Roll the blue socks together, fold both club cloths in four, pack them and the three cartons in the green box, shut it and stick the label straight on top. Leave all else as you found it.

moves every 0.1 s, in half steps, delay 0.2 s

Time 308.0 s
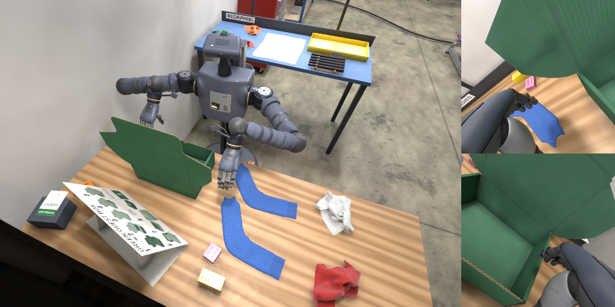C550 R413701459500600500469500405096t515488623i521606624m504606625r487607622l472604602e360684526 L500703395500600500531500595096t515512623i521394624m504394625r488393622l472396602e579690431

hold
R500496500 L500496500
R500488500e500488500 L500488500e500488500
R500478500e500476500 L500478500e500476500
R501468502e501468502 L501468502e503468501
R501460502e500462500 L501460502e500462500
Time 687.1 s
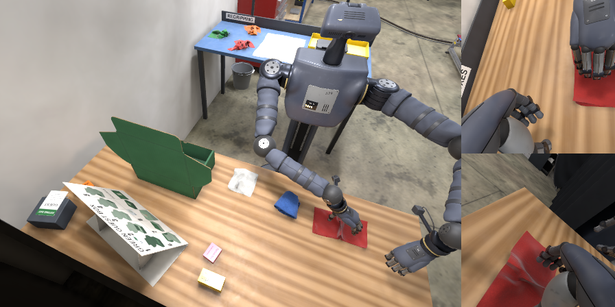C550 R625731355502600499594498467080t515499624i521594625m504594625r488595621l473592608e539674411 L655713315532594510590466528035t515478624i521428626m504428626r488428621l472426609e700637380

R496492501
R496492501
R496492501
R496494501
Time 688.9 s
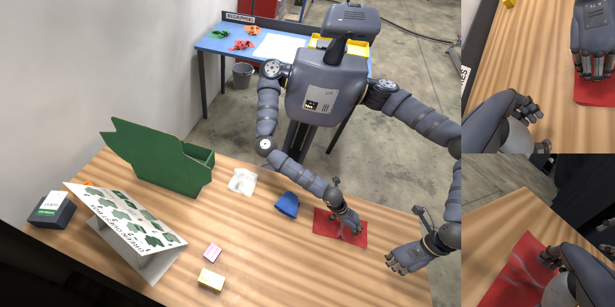C550 R626735355502600500594498467080t515499624i521594625m504594625r488595621l473592608e542676411 L655713315532594510590466528035t515478624i521428626m504428626r488428621l472426609e700637380

R500514500
R500510500
R500506500
hold
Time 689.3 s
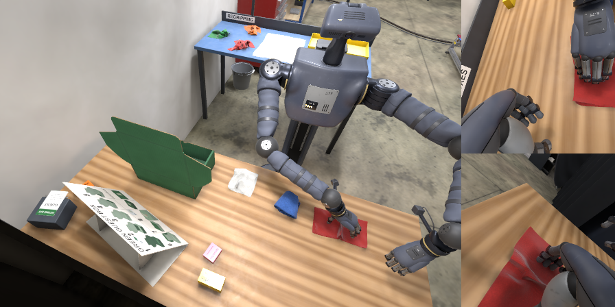C550 R626737354502600500594498467081t515499624i521594625m504594625r488595621l473592608e543677412 L655713315532594510590466528035t515478624i521428626m504428626r488428621l472426609e700637380

hold
Rt500509500i500492500m500492500r500491500l499490501
Rt500513500i500488500m500488500r500488500l499487501
Ri500489500m500488500r500488500
Rt500513500i500489500m500488500r500488500l500497500
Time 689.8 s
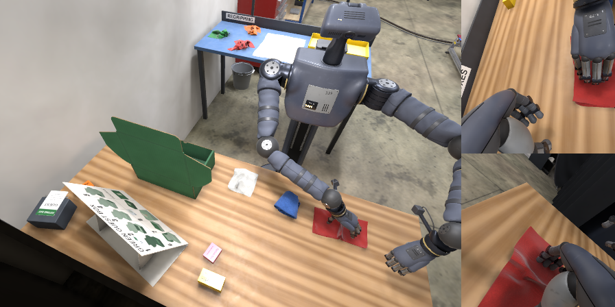C550 R626738354501600499594498467079t515499624i521593626m504593625r488593621l473591609e543677412 L655713315532594510590466528035t515478624i521428626m504428626r488428621l472426609e700637380

R498506501499500498500t501513500i500495500m500495500r500495500l500498500
Ri500495500m500495500r500495500
Rt501505500i500496500m500496500
Rt501505500i500497500
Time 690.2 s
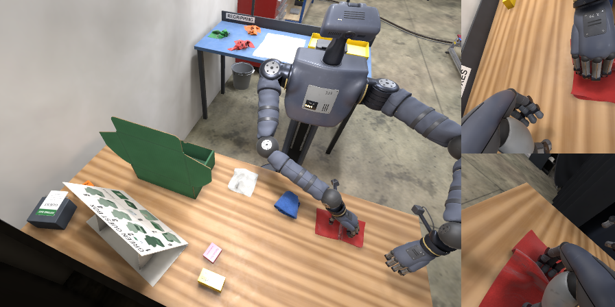C550 R626737354502600499594498467053t514511624i521579626m504579625r488578621l472579609e543677412 L655713315532594510590466528035t515478624i521428626m504428626r488428621l472426609e700637380

Rt500505500
Rt501504500i500498500r500495500l500495500
Rt501509499i500495499m500498499r500494500l500494500
Rt501514499i500493499m500497499
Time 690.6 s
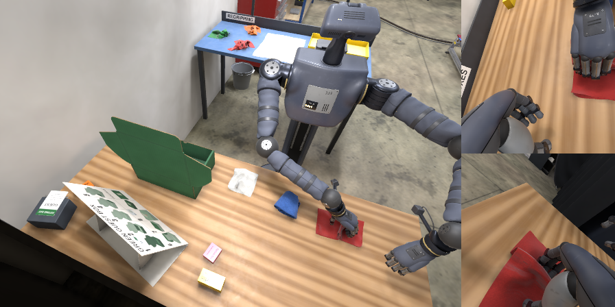C550 R626737354502600499594498467047t514513624i521575626m504575625r488575622l472577609e543677412 L655713315532594510590466528035t515478624i521428626m504428626r488428621l472426609e700637380

Rt501515499i500493499m500496500r500496500l500497500
Rt501510499r500497500l500497500
Rt501504500m500497500r500496500l500496500
Ri500498500m500497500r500495500l500495500
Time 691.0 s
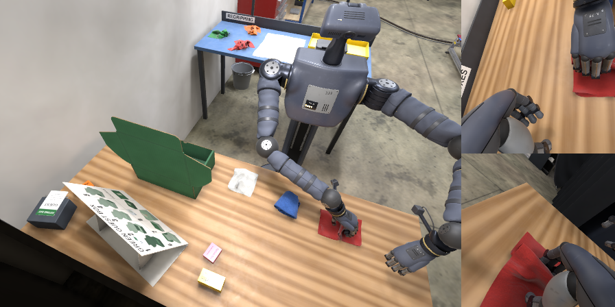C550 R626738354502600499594498467029t515526623i521568625m504572625r488569622l472571609e543677412 L655713315532594510590466528035t515478624i521428626m504428626r488428621l472426609e700637380

Rt500499501
Rt500498500
Rm500499500r500498500l501498500
Rt500498500m500499500
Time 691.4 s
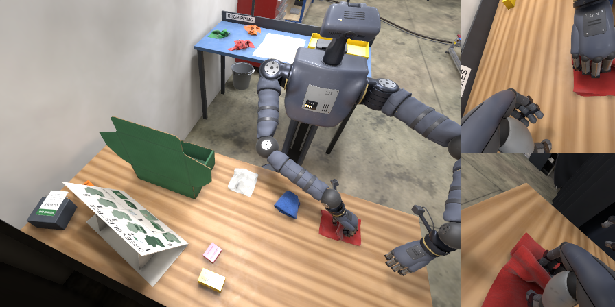C550 R626737354502600499594498467027t515526623i521567625m504569625r488564621l472566609e543677412 L655713315532594510590466528035t515478624i521428626m504428626r488428621l472426609e700637380

Rt500498501
Rt500498501l500499500
hold
Ri500500501r500499500 L497500499
hold
L500500500
Rm500499500l500499500
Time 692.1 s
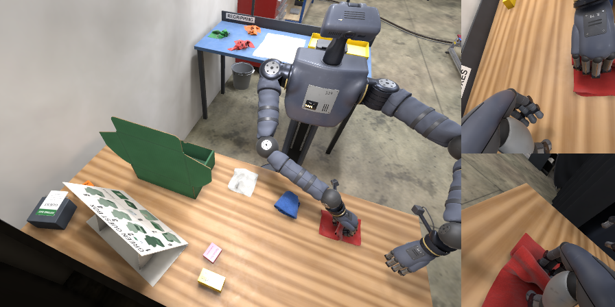C550 R626737354502600499594498467027t515525623i521566625m504568625r488562622l473564609e543677412 L655713315532594510590466528035t515478624i521428626m504428626r488428621l472426609e699637380

Rr500499500
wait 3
Rt500502500i500498499m500498500
R498504501t501507499i500495499m500497500
R498502501t501511498i500493498m500496499
Rt501511498r500499500l500499500
R500500500t501508498i500495499m500497499r500498500l500498500
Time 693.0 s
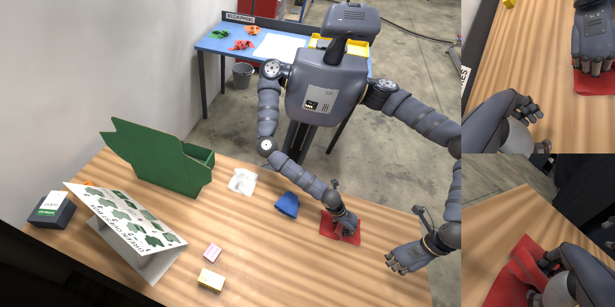C550 R626737354502600499594498467019t515530623i521563625m504565625r488561621l473563609e543677412 L655713315532594510590466528035t515478624i521428626m504428626r488428621l472426609e700637380

R500496500i500496500m500497500r500498500l500497500
Rt500503500i500497500r500498500
R500496500i500497500m500498500r500498500l500498500
Rt500503500i500497499m500497500r500497500l500498500
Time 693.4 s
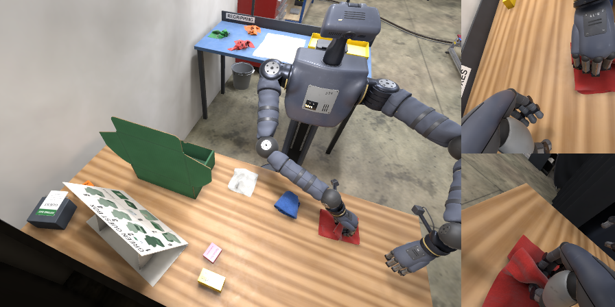C550 R626737354502600499594498467007t516538621i521558624m504561624r488559621l472561609e543677412 L655713315532594510590466528035t515478624i521428626m504428626r488428621l472426609e700637380

Rt500503499i500497499l500497500
Rt500504499i500496499m500497500r500497500l500497500
hold
hold
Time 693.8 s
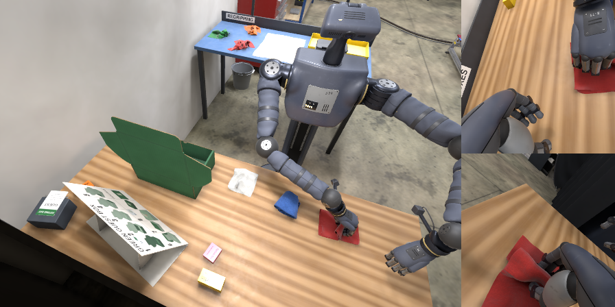C550 R626737354502600499594498467004t516539622i521556624m504559624r488557622l472558609e542677412 L655713315532594510590466528035t515478624i521428626m504428626r488428621l472426609e700637380

Rt500504499i499496499m500498499r500498500l500499500
Rt500505499l500498500
hold
Ri500495499m500498500r500499500
Rt500506498r500498500l500499500
R500498500
R500492500i500495498m501498500l500499500
R501482502i500494498
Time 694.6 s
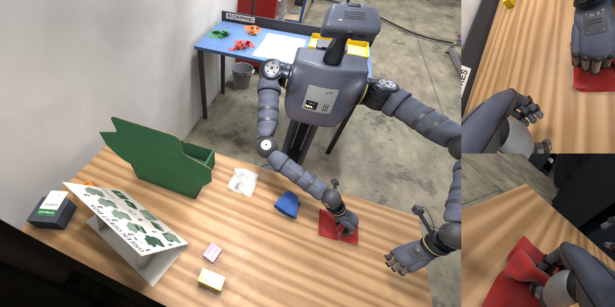C550 R626737354502600499594498467002t516539622i521555625m504556624r488553622l472555609e542677412 L655713315532594510590466528035t515478624i521428626m504428626r488428621l472426609e700637380

R498470501t501507498r500499500
R498460501m500498499l500499500e488478489
R500456500r500499500e486464483
R500456500e486460483
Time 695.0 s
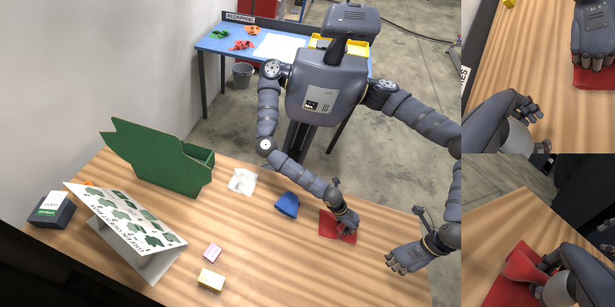C550 R626733354502600499594498467001t516539622i521555625m505555625r488552622l472554609e541675411 L655713315532594510590466528035t515478624i521428626m504428626r488428621l472426609e700637380

R497458499500502500500e487466485
R497458499
R497456499502504499500
R497456497
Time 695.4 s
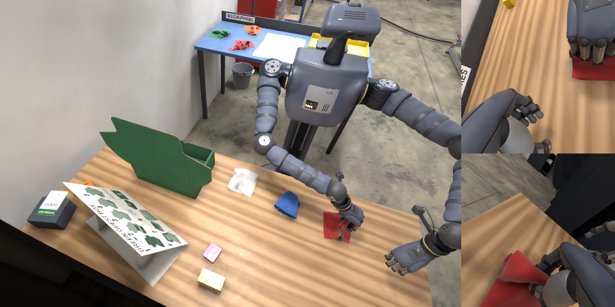C550 R626722354502600499594498466001t516539623i521555625m504555624r488552622l472553609e537667407 L655713315532594510590466528035t515478624i521428626m504428626r488428621l472426609e700637380

R497458499500504500500
R496458499500506500500
R496466499
R497478499500504500500r500499500
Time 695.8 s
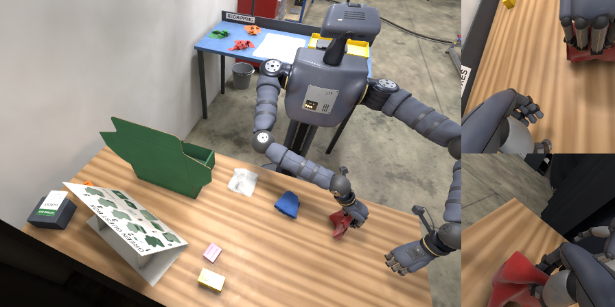C550 R625713354502600499593497463001t516539623i521555625m504555624r488552622l472553609e535662406 L655713315532594510590466528035t515478624i521428626m504428626r488428621l472426609e700637380

R500488500
hold
hold
R500500500
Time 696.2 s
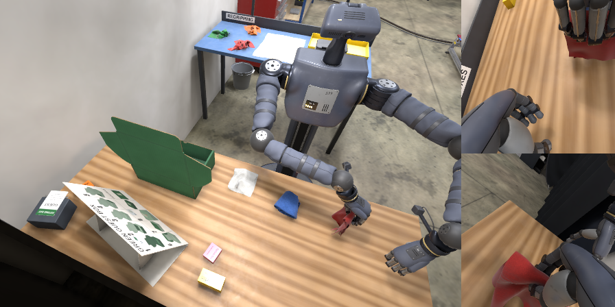C550 R625709354502600499592498461001t516539623i521555625m504555624r488551622l472553609e535661406 L655713315532594510590466528035t515478624i521428626m504428626r488428621l472426609e700637380

hold
hold
hold
hold
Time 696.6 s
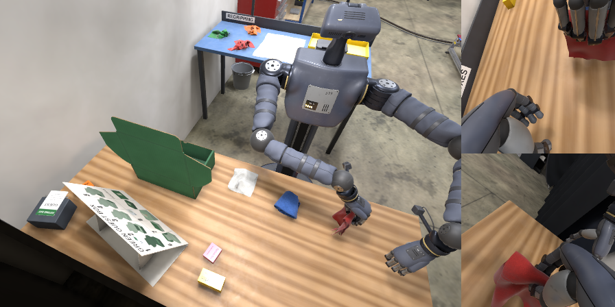C550 R625709354502600499592498461001t516539623i521555625m504555624r488551622l472553609e535661406 L655713315532594510590466528035t515478624i521428626m504428626r488428621l472426609e700637380

hold
hold
hold
hold
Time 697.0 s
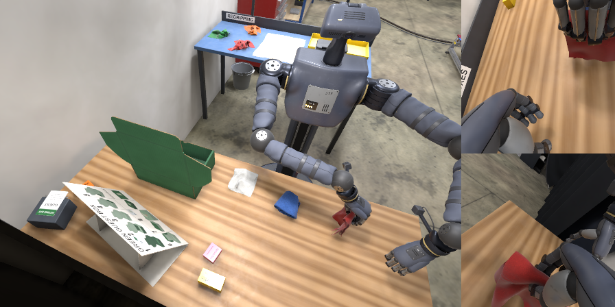C550 R625709354502600499592498461001t516539623i521555625m504555624r488551622l472553609e535661406 L655713315532594510590466528035t515478624i521428626m504428626r488428621l472426609e700637380

hold
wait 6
R497498499498506501500
R497498497498516501500
R495498497499526498500
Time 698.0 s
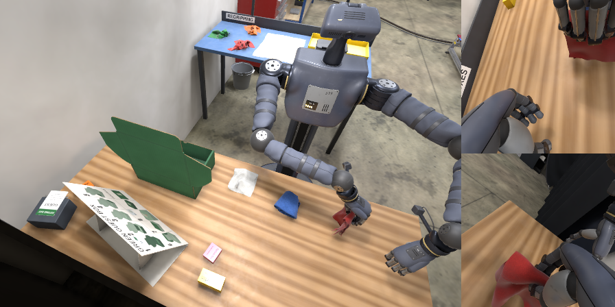C550 R625708353502600499591498459001t516539623i521555625m504555624r488551622l472553609e534660406 L655713315532594510590466528035t515478624i521428626m504428626r488428621l472426609e700637380

R495498497499532498500
R492498496497534499500e489492499
R492498496497536499500
R494498496497536499500
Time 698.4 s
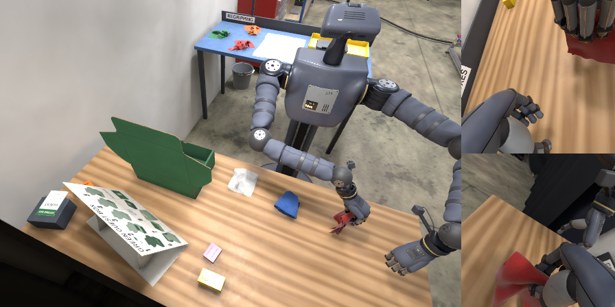C550 R623708352503600497580496440001t516539623i521555625m504555624r488551622l472553609e532660406 L655713315532594510590466528035t515478624i521428626m504428626r488428621l472426609e700637380

R495498497499536498500
R495496497499536498500
R494496496497536499500
R493498498496536499500
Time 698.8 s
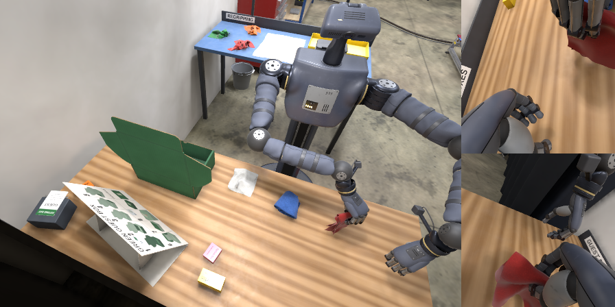C550 R622708351503600495560494420001t516539623i521555625m504555624r488551622l472553609e532661406 L655713315532594510590466528035t515478624i521428626m504428626r488428621l472426609e700637380

R494502500496534499500
R497504503493534498500e513508500
R497504505493534498500
R496506506491534499500
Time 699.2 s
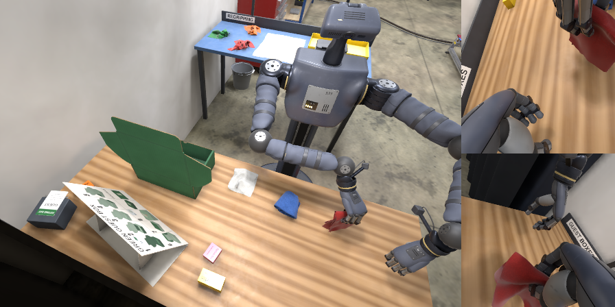C550 R621708351503600491536490407001t516539623i521555625m504555624r488551622l472553609e534663407 L655713315532594510590466528035t515478624i521428626m504428626r488428621l472426609e700637380

R496508506491534499500
R496506506491534499500
R496506506491534499500
R498512513487532500500
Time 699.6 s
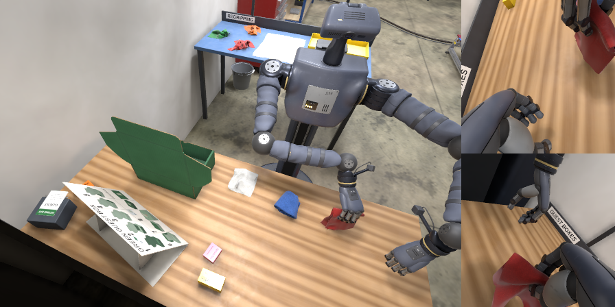C550 R620709352501599484511484402001t516539623i521555625m504555624r488551622l472553609e538667407 L655713315532594510590466528035t515478624i521428626m504428626r488428621l472426609e700637380

R499518521482526502500
R502528533473514502500e513544521
R504536545467504502500e503568537
R502540552465500503500e501578548
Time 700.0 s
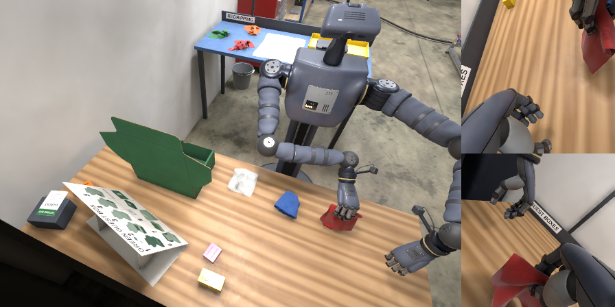C550 R620713356497595470492470405001t516539623i521555625m504555624r488551622l472553609e543674410 L655713315532594510590466528035t515478624i521428626m504428626r488428621l472426609e700637380

R503540554465500503500e503580556
R505542555465500503500e507576561
R506542557468500504500e506572565
R504540558470500504500e508568569
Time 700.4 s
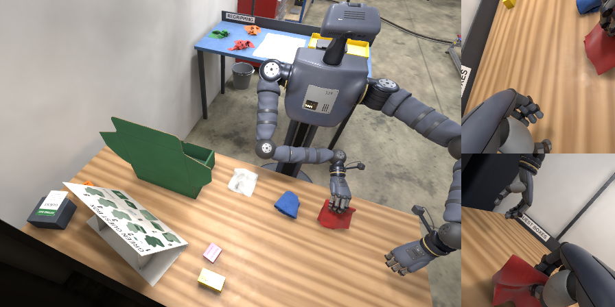C550 R620721367495584446493446416001t516539623i521555625m504555624r488551622l472553609e543691422 L655713315532594510590466528035t515478624i521428626m504428626r488428621l472426609e700637380

R504540558470500504500e508562571
R504536559472500503500e509556573
R504528559475500502500e507548573
R505522549482498502500e506538563
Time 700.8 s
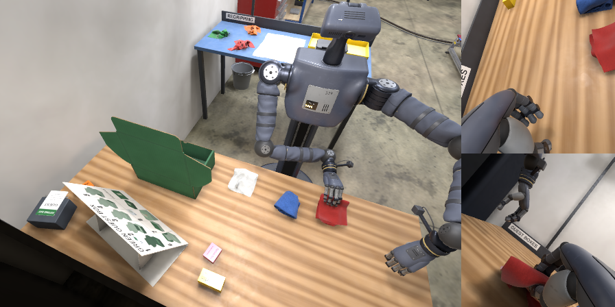C550 R621729379494570429494428431001t516539623i521555625m504555624r488551622l472553609e545704437 L655713315532594510590466528035t515478624i521428626m504428626r488428621l472426609e700637380

R502516533486498502500t501507498e505526547
R499508517e504514526
hold
Rm500498500l500499500
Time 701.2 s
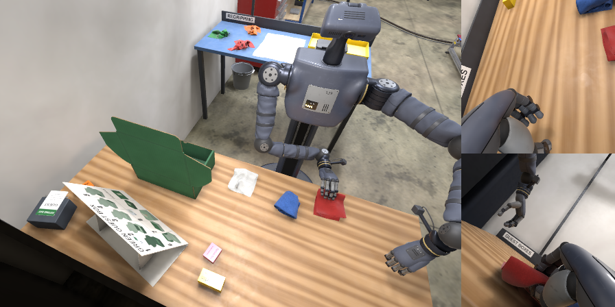C550 R622732387493562422496421439001t516539623i521555625m504555624r488551622l472553609e546711448 L655713315532594510590466528035t515478624i521428626m504428626r488428621l472426609e700637380

Ri499493498
Rt501508497m500497499
hold
R500500500r500499500
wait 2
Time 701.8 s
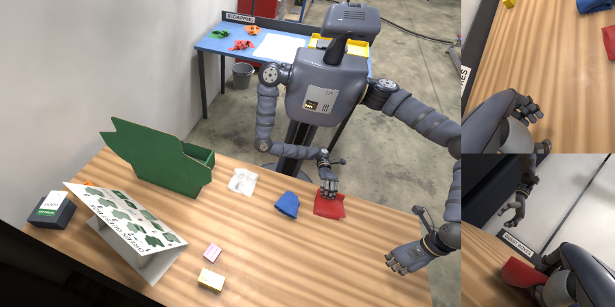C550 R622732386493562422496421438001t515539623i521555625m504554625r488550622l472552609e546711448 L655713315532594510590466528035t515478624i521428626m504428626r488428621l472426609e700637380

Rt501503499i500498499m500502500r499504500l500504501
R500498500t500493501i500507500m500509501r499513500l499510501e502506512
Rt500486502i500514500m500513501r500517500l500517500
Rt500485501i500514500m500512500r501513500l500512500
Rt500490501m500507500r501509500l501506499
Rt500496500i500503500m500503500l501505499
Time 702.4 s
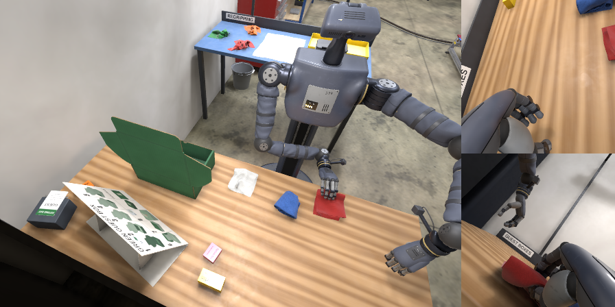C550 R622732386493562422496421438018t515531624i521564625m504564625r487564622l472564610e546711450 L655713315532594510590466528035t515478624i521428626m504428626r488428621l472426609e700637380

hold
hold
hold
R500498500e502506514
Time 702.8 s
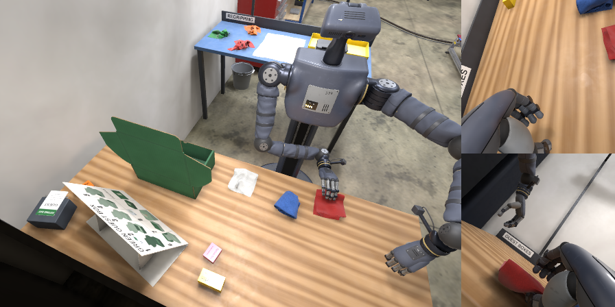C550 R622732386493562422496421438030t515524624i521569625m504569625r488570622l473571609e546711449 L655713315532594510590466528035t515478624i521428626m504428626r488428621l472426609e700637380

R500496500e502510520
Re503508516
hold
R500500506 L500500500
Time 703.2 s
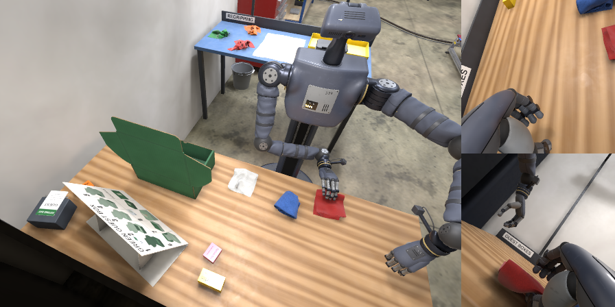C550 R622732386493562422496421438030t515524624i521569625m504569625r488570622l473572609e546713452 L655713315532594510590466528035t515478624i521428626m504428626r488428621l472426609e700637380

R501500529e502510527
R503500556
R504498572
R506496576
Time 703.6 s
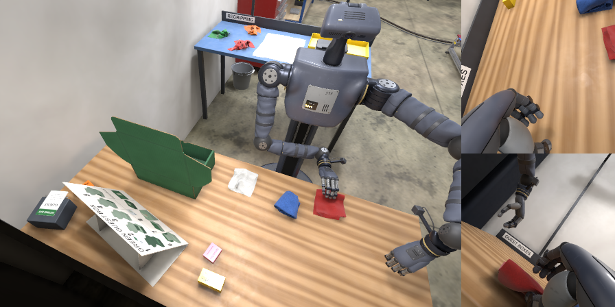C550 R622732391493562422496422438030t515524624i521569625m504569625r488570622l473572609e546714458 L655713315532594510590466528035t515478624i521428626m504428626r488428621l472426609e700637380

R502490565506498498500
R492484547510494499500
R471472522511490501500e451496499
R453464498511486501500e431488482
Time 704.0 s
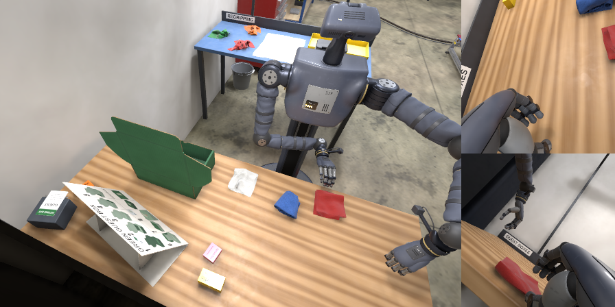C550 R623730406495564423496423436030t515524624i521569625m504569625r488570622l473572609e544716465 L655713315532594510590466528035t515478624i521428626m504428626r488428621l472426609e700637380

R446464484510488499500
R445470478510492499500
R443476474511496501500
R448482475511498501500
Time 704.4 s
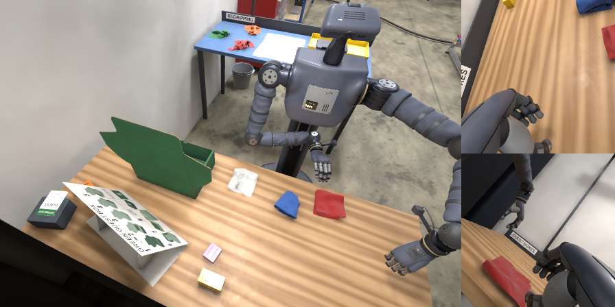C550 R613723405502570429502429430030t515524624i521569625m504569625r488570622l473572609e529713462 L655713315532594510590466528035t515478624i521428626m504428626r488428621l472426609e700637380

R469490483
R489496493
hold
hold
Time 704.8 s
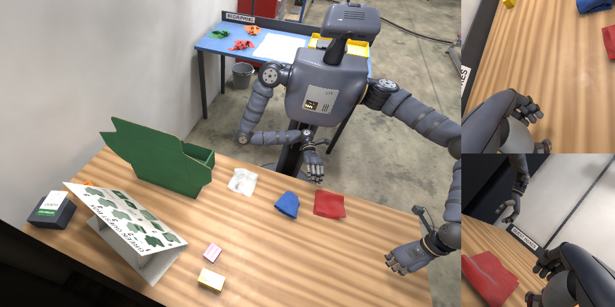C550 R604720401503574433503433426030t515524624i521569625m504569625r488570622l473572609e522711461 L655713315532594510590466528035t515478624i521428626m504428626r488428621l472426609e700637380

hold
hold
R489502506500502500500t500492500i500509500m500509500r500509499l500508500e491496499 L497500511497496505500t500509500i500492500m500492500r500491500l500492500
R476502512500504500500t500483500i500517500m500516500r500516500l500517500 L495502525495492510500t500517500i500484500m500483500r500483500l500484499
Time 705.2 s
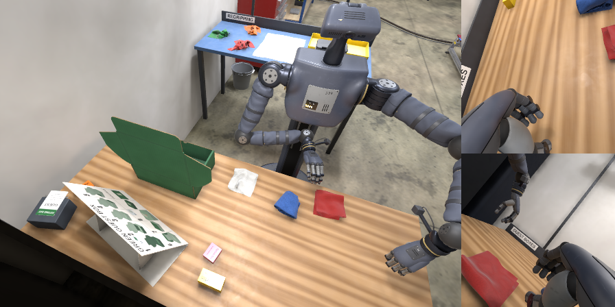C550 R604720401502574433503433426030t515524624i521569625m504569625r488570622l473572609e522711461 L655713315532594510590466528035t515478624i521428626m504428626r488428621l472426609e700637380

R463502516500506500500t500476500i500524500m500520501r500524500l500522498 L494502540492488513500t500524500i500477500m500478500r500480501l500478496
R456504520500506500500t500476500i500526500m500525500r500526500l500522495 L491504549491482518500t500525500i500474499m500474500r500477500l500478493
R450504522500506500500t500481499m500523499l500516494 L490504554492480520500t500518498i500481498m500481499r500483500
R449506523500508500500t500487498m500516499r500510499e461486523 L488504554492482520500t500511498
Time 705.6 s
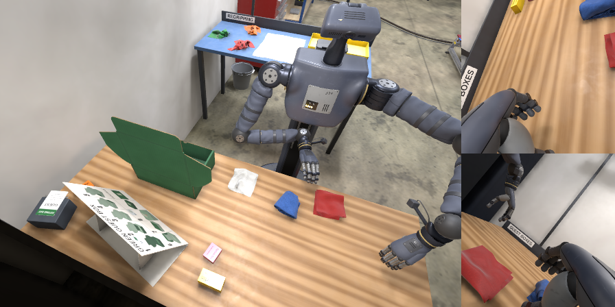C550 R597720404500574433500433426076t515501625i521594626m504590626r488594622l472595607e516709464 L653714323522597507589477538082t515502625i521404626m504405626r488406622l472403606e709637387

R450506520500508500500i500504499r500506499l499505497e462484521 L487504552490482520500r500494499
R450504520500508500500t500496499r500504500e462484525 L490506554490482520500m500499500
R450506522500506500500e462484527 L490506554490482520500
R450504522500506500500e464482526 L486504555490482520500r500499500
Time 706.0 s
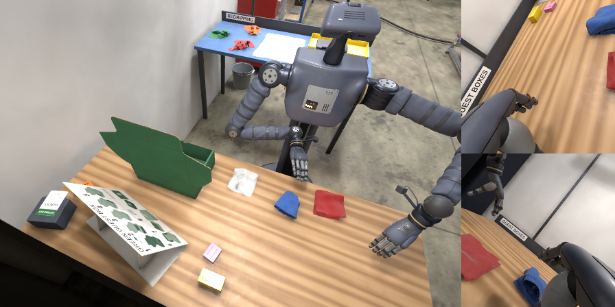C550 R585722409496574433496433426096t515488623i521605625m504606625r488606621l472604602e507706470 L650715334507600501585494552096t515512623i521395625m504394625r488394621l472396602e720638398

R452504520501508502500e466482526 L485506557489482518500
R454504519503508501500e470482524 L482506556487482517500
R457504518502508499500e472482524 L482506554486482515500
R463504516500508500500e475484521 L482506550487484513500
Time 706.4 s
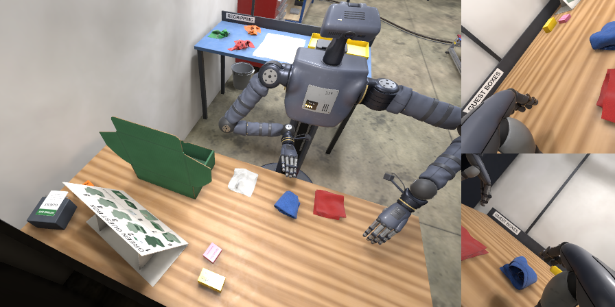C550 R575723414493575434492434426096t515487623i521606624m504606625r488607622l471604602e499702476 L646716346493599492577511563096t515513623i521395625m504394625r488393621l472396602e728639409

R465504515500506500500 L483504545487486513500
R464504514502506499500 L484506543487486513500
R463502514502506499500 L485506545487486513500
R461502517503506501500 L484504547487484513500
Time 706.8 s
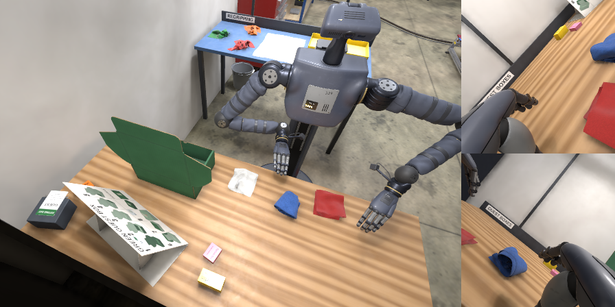C550 R566723417490575435488434426096t515487623i521606624m504606625r488607622l471604602e494698480 L642717357485597481568524570096t515513623i521395625m504394625r488393621l472396602e731641415

R457504518503508501500 L481504552485482513500e502518512
R456504519502508499500 L478506555484482516500
R454504519502508499500e473468519 L477508560482482516500
R452506520502508499500e472464517 L478508562483482514500
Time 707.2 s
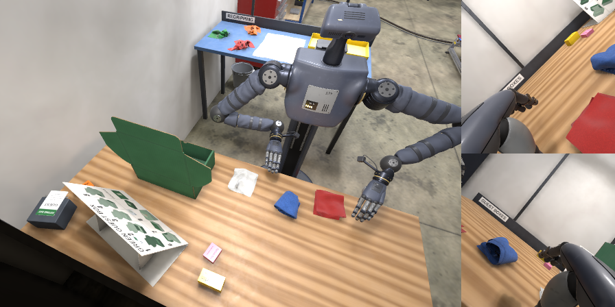C550 R557724421486576437484435425096t515487623i521606624m504606625r488607622l471604602e488693486 L638718368479592468555538574096t515513623i521395625m504394625r488393621l472396602e731645417

R450508522504510499500 L479512564485484511500
R449508525508510498500 L477516566486484509500
R451510524510510499500 L480518567487484506500
R451510524508512499500 L479518566489484506500
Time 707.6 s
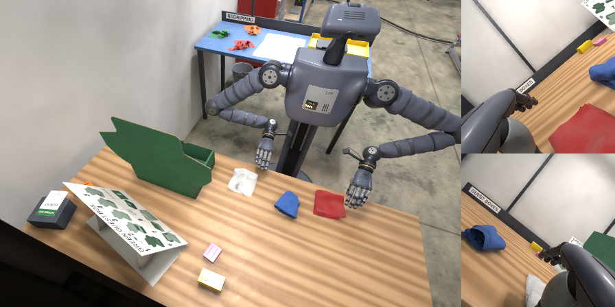C550 R546726426483579441478438424096t515487623i521606624m504606625r488607622l471604602e482684491 L633720382475585454541552575096t515513623i521395625m504394625r488393621l472396602e727656413

R451512524510512497500 L481520565491484505500
R454518521511508496500 L484528560496488501500
R460526519515504495500 L485540551503492497500
R469528514515502495500 L489540537507496496500
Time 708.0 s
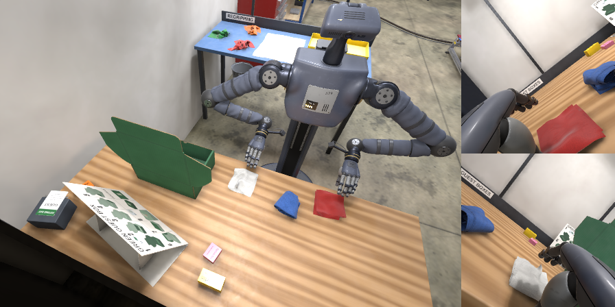C550 R535729432481583448471445422096t515487623i521606624m504606625r488607622l471604602e477676496 L629725396478581446530558576096t515513623i521395625m504394625r488393621l472396602e719674413

R480522509511502496500 L495534523508498498500
R491514505508502498500 L498522513506500498500
hold
R500500500
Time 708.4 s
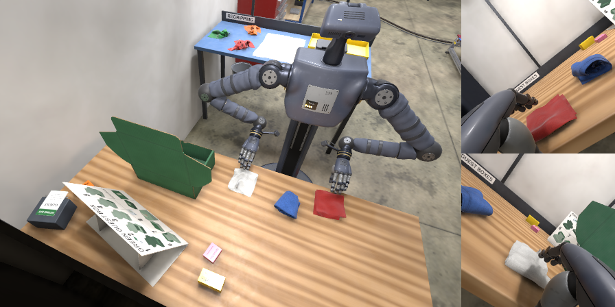C550 R530734434483588456469453418096t515487623i521606624m504606625r488607622l471604602e475671497 L628732402481584450530554579096t515513623i521395625m504394625r488393621l472396602e716681415

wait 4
R502500499
hold
hold
hold
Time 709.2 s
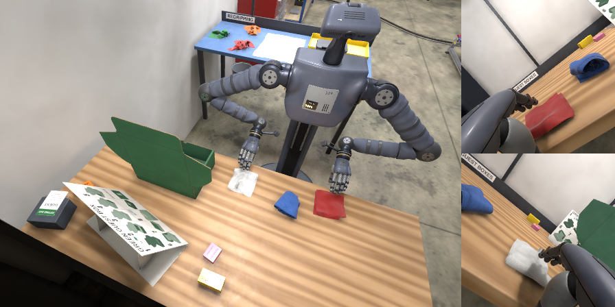C550 R530734434483588457468453417096t515487623i521606624m504606625r488607622l471604602e475671497 L628732402481584450530554579096t515513623i521395625m504394625r488393621l472396602e716681415

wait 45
R497512497e497500490 L497516497502500499500
R493524492502498499500 L494532494504500499500
R492530488504500499500 L494538489506500498500
R494528489 L497538490506500498500e488508489
